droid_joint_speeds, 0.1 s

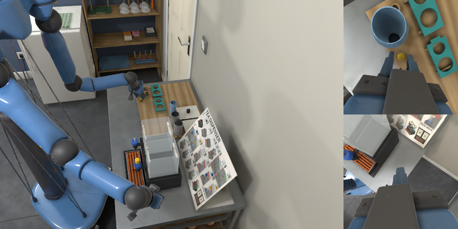R joints 23 44 48 35 -91 -87, 684 -333 200, 24 52 -82, 91 -42 0, 0. L joints 24 -2 94 -18 -78 49, 423 439 53, 12 37 -92, 95 -31 0, 36. Torso joints 780. Base. Camera 785 -861 1194, -8 71 -70, 99 14 3

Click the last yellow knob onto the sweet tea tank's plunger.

[0.00, 0.00, 0.00, 0.00, 0.00, 0.00, 1.00, -0.02, 0.03, -0.21, -0.02, 0.17, 0.08, 0.62, 0.000, 0.000, 0.000, 0.00]
